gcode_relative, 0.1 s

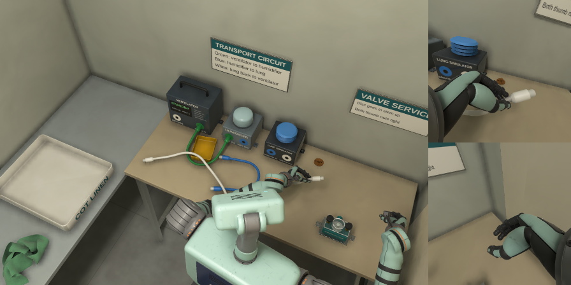R 512 -323 202, 45 61 -66, 70 -70 -17, 23, tips 13 22 104, 20 57 106, 5 57 105. L 560 4 117, 38 -75 -55, -85 -52 12, 6, tips 13 -26 106, 20 -45 106, 6 -46 106. Base. Camera -387 -198 1569, 49 35 -80, 55 -83 -3

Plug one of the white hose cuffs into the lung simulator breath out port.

T1 G91 G1 X0.0 Y0.0 Z0.0 A0.0 B0.0 C0.0 S22.5
T2 G91 G1 X-0.6 Y7.8 Z-1.5 A-0.9 B1.8 C3.3 S0.0
T2 M100 (thumb) -0.5 2.5 1.0
T2 M100 (index) 1.1 -2.0 1.0
T2 M100 (middle) 0.2 -2.1 1.2
